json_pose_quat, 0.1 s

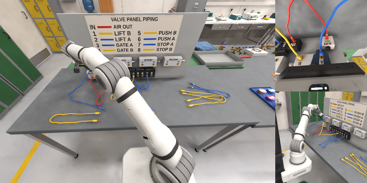R 672 466 184, 53 -2 -85, 2 100 -1, 12. Base. Head -3 46. Camera 4 145 597, 70 -4 -72, -6 -100 0
{"arm": {"position": [0.672, 0.466, 0.184], "rotation": [0.273, 0.009, 0.962, -0.006], "gripper": 0.012}, "base": [0.000, 0.000, 0.000], "head": [-0.060, 0.800]}

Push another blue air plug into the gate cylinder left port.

{"arm": {"position": [0.681, 0.465, 0.185], "rotation": [0.271, 0.009, 0.962, -0.006], "gripper": 0.000}}
